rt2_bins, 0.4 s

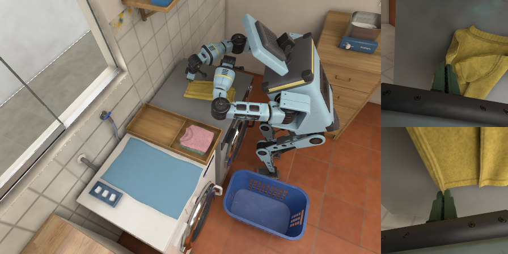R 690 -33 901, 29 -17 -94, 2 98 -18, 3. L 445 -46 936, 12 -29 -95, 0 96 -29, 3. Base. Camera 250 1072 2023, 24 -53 -82, -95 -28 -10

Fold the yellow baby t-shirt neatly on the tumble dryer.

0 127 142 120 110 122 127 249 125 156 113 107 131 134 255 128 128 128
